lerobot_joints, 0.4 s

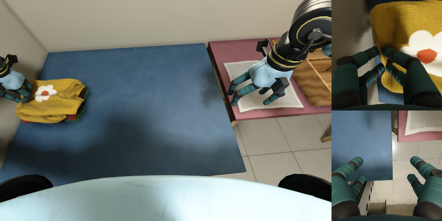R joints 86 73 -75 132 -83 99 -33, 357 -245 951, 0 0 -100, 4 -100 0, 81, tips 19 -48 131, 19 48 131, -19 48 131, -19 -48 131. L joints 97 82 -108 90 -102 82 -75, 431 541 844, -2 23 -97, 8 -97 -23, 0, tips 19 -2 129, 19 -18 130, -19 -11 131, -19 5 131. Torso joints 631. Base. Head 0 62. Camera 117 1 1313, 47 0 -88, 0 -100 0
{"right_j1.pos": 86.1, "right_j2.pos": 72.7, "right_j3.pos": -74.8, "right_j4.pos": 131.8, "right_j5.pos": -83.2, "right_j6.pos": 99.1, "right_j7.pos": -32.5, "right_grip.pos": 72, "right_thumb_x.pos": 18.6, "right_thumb_y.pos": -48.4, "right_thumb_z.pos": 131.0, "right_index_x.pos": 18.6, "right_index_y.pos": 48.4, "right_index_z.pos": 131.2, "right_middle_x.pos": -18.6, "right_middle_y.pos": 48.3, "right_middle_z.pos": 131.2, "right_ring_x.pos": -18.6, "right_ring_y.pos": -48.5, "right_ring_z.pos": 131.1, "left_j1.pos": 96.8, "left_j2.pos": 82.0, "left_j3.pos": -108.1, "left_j4.pos": 90.5, "left_j5.pos": -102.4, "left_j6.pos": 82.1, "left_j7.pos": -74.5, "left_grip.pos": 0, "left_thumb_x.pos": 18.7, "left_thumb_y.pos": -1.9, "left_thumb_z.pos": 128.8, "left_index_x.pos": 18.6, "left_index_y.pos": -18.4, "left_index_z.pos": 129.5, "left_middle_x.pos": -18.6, "left_middle_y.pos": -10.8, "left_middle_z.pos": 131.5, "left_ring_x.pos": -18.6, "left_ring_y.pos": 4.7, "left_ring_z.pos": 131.4, "t1.pos": 631.4, "forward.pos": 0.0, "left.pos": 0.0, "turn_left.pos": 0.0, "pan.pos": -0.1, "tilt.pos": 61.7}

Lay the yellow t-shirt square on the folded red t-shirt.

{"right_j1.pos": 86.1, "right_j2.pos": 72.6, "right_j3.pos": -74.8, "right_j4.pos": 131.8, "right_j5.pos": -83.2, "right_j6.pos": 99.1, "right_j7.pos": -32.5, "right_grip.pos": 73, "right_thumb_x.pos": 18.6, "right_thumb_y.pos": -48.6, "right_thumb_z.pos": 131.0, "right_index_x.pos": 18.6, "right_index_y.pos": 48.5, "right_index_z.pos": 131.1, "right_middle_x.pos": -18.6, "right_middle_y.pos": 48.7, "right_middle_z.pos": 131.1, "right_ring_x.pos": -18.6, "right_ring_y.pos": -48.8, "right_ring_z.pos": 131.1, "left_j1.pos": 96.5, "left_j2.pos": 82.0, "left_j3.pos": -108.3, "left_j4.pos": 90.5, "left_j5.pos": -102.7, "left_j6.pos": 81.6, "left_j7.pos": -74.4, "left_grip.pos": 0, "left_thumb_x.pos": 18.7, "left_thumb_y.pos": -28.7, "left_thumb_z.pos": 107.9, "left_index_x.pos": 18.6, "left_index_y.pos": 24.3, "left_index_z.pos": 99.7, "left_middle_x.pos": -18.6, "left_middle_y.pos": 33.9, "left_middle_z.pos": 92.6, "left_ring_x.pos": -18.6, "left_ring_y.pos": -37.9, "left_ring_z.pos": 90.6, "t1.pos": 631.3, "forward.pos": -0.1, "left.pos": -0.1, "turn_left.pos": 0.0, "pan.pos": -0.1, "tilt.pos": 61.7}
